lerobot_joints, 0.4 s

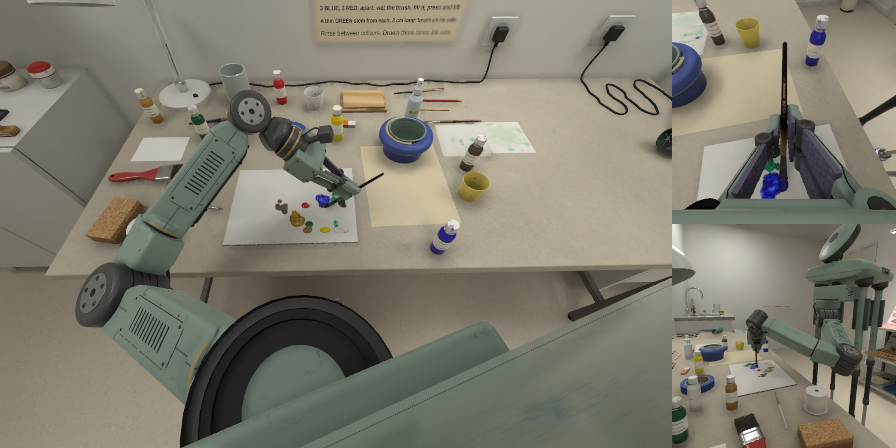R joints -52 69 74 116 62 85 54, 574 -184 84, -37 -66 -66, -87 49 0, 8. Torso joints 569. Base. Head -20 57. Camera 221 -24 535, 51 -19 -84, -34 -94 0
{"j1.pos": -51.9, "j2.pos": 68.6, "j3.pos": 74.4, "j4.pos": 116.2, "j5.pos": 62.2, "j6.pos": 85.2, "j7.pos": 53.8, "grip.pos": 6, "t1.pos": 568.7, "forward.pos": 0.0, "left.pos": 0.0, "turn_left.pos": 0.0, "pan.pos": -20.1, "tilt.pos": 57.2}

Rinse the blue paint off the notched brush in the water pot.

{"j1.pos": -52.7, "j2.pos": 68.4, "j3.pos": 74.3, "j4.pos": 116.3, "j5.pos": 62.0, "j6.pos": 85.7, "j7.pos": 54.3, "grip.pos": 0, "t1.pos": 568.7, "forward.pos": -0.1, "left.pos": 0.1, "turn_left.pos": 0.0, "pan.pos": -20.1, "tilt.pos": 57.1}
